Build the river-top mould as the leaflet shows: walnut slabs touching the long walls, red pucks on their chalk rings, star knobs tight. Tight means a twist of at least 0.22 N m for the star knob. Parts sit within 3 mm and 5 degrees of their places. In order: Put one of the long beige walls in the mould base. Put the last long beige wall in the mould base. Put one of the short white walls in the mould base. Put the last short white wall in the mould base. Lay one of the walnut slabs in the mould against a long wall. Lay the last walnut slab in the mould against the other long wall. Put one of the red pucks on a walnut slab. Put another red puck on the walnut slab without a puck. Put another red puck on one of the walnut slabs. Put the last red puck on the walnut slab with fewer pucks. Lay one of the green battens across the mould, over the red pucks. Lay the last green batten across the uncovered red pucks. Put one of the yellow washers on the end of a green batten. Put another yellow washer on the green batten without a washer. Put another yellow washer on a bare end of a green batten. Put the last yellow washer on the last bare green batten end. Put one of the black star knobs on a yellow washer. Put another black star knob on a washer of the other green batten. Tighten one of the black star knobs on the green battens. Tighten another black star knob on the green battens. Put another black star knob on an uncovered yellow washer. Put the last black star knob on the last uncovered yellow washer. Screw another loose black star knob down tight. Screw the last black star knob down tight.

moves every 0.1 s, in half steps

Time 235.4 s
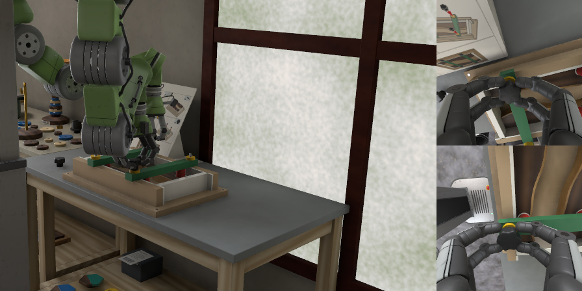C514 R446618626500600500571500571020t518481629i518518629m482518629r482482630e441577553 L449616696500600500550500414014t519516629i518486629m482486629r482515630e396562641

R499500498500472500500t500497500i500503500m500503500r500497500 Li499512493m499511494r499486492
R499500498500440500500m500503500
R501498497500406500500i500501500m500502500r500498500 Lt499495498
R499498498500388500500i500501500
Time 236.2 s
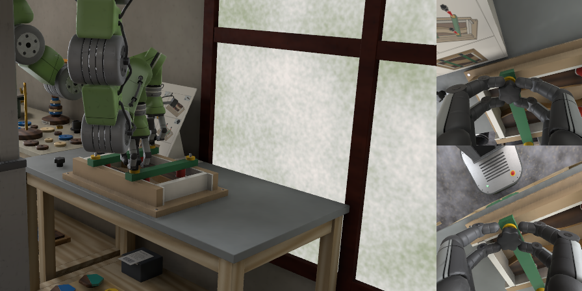C514 R446618626500600499450500586028t518478630i518521630m482522631r482479630e441576552 L449616696500600500550500414015t518516629i518486629m482486629r482515630e396562641

R499498498500382500500
R501500497500382500500
R499500498500384500500
R499500498500384500500
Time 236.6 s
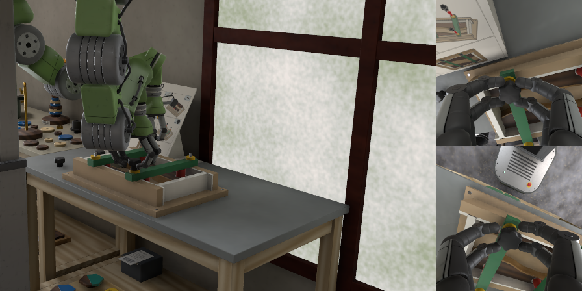C514 R446618626500600500402500521028t518478630i518522631m482522631r482478630e441574552 L449616696500600500550500414015t518516629i518486629m482486629r482515630e396562641

R498498496500384500500
R498498496502384499500
R499498498500384500500
R499498498500384500500
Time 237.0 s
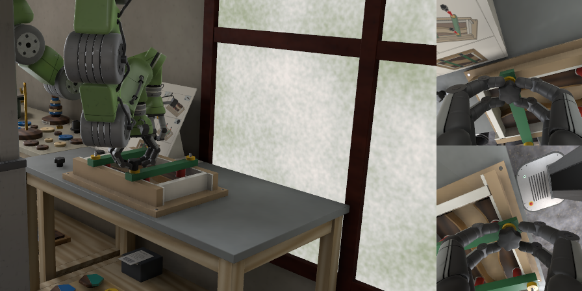C514 R446617626500600500418500443028t518478630i518522631m482522631r482478630e441572551 L449616696500600500550500414015t518516629i518486629m482486629r482515630e396562641

R499500498500384500500
R499500498502382499500
R499498498502384499500
R499498498500384500500
